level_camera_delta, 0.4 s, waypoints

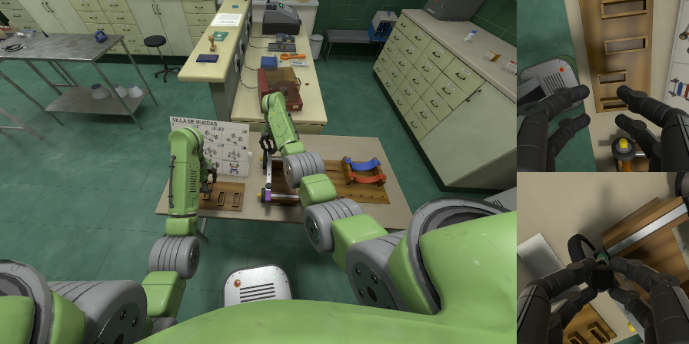R 60 654 578, 0 100 0, 82 0 -57, 12, tips 18 -14 146, 18 15 147, -18 14 147, -18 -14 147. L -206 617 349, 0 100 0, 20 0 98, 29, tips 19 22 147, 18 -23 147, -18 -22 146, -18 23 147. Base. Head -8 56. Camera 804, 0 83 56, 100 0 0

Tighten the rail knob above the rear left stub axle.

R500500500500538500488t500507500i500491500m500493500r500508500 L500500500500500500501t500500500i500500500m500500500r500500500 B500500500 E500500
